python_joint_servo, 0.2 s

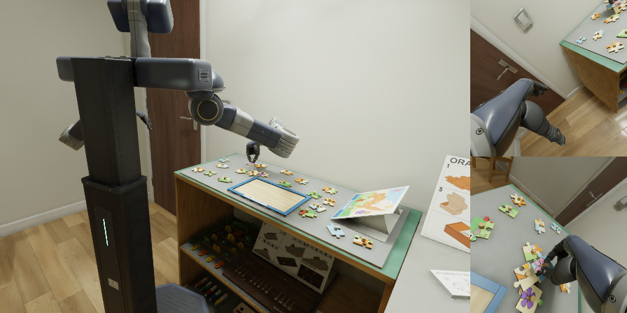R joints 51 67 -82 69 100 -67 -63, 547 -212 81, 2 3 -100, 30 95 4, 0, tips 15 37 123, 17 58 125, 7 45 63, -10 43 56, -22 41 51. L joints -88 -54 123 103 77 -91 -29, 401 409 193, 3 -2 -100, -91 42 -4, 96, tips 15 12 123, 21 -106 124, 4 -106 125, -13 -107 122, -28 -104 102. Torso joints 635. Base. Camera -618 -635 518, 86 39 -32, 42 -91 4
right.servo_j([0.887, 1.167, -1.440, 1.201, 1.744, -1.174, -1.105])
right.gripper.move(0.000)
right.move_thumb(0.015, 0.037, 0.123)
right.move_index(0.017, 0.058, 0.125)
right.move_middle(0.007, 0.045, 0.063)
right.move_ring(-0.010, 0.043, 0.056)
right.move_little(-0.022, 0.041, 0.051)
left.servo_j([-1.535, -0.935, 2.143, 1.803, 1.337, -1.582, -0.506])
left.gripper.move(0.096)
left.move_thumb(0.015, 0.012, 0.123)
left.move_index(0.021, -0.106, 0.124)
left.move_middle(0.004, -0.106, 0.125)
left.move_ring(-0.013, -0.107, 0.122)
left.move_little(-0.028, -0.104, 0.102)
torso.move(0.635)
base.move(0.000, 0.000, 0.000)

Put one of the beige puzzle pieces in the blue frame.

right.servo_j([0.947, 1.171, -1.444, 1.180, 1.832, -1.377, -1.401])
right.move_thumb(0.018, 0.052, 0.118)
right.move_index(0.019, 0.043, 0.120)
right.move_ring(-0.010, 0.042, 0.056)
right.move_little(-0.021, 0.041, 0.052)
left.servo_j([-1.534, -0.933, 2.141, 1.804, 1.335, -1.581, -0.507])
torso.move(0.636)
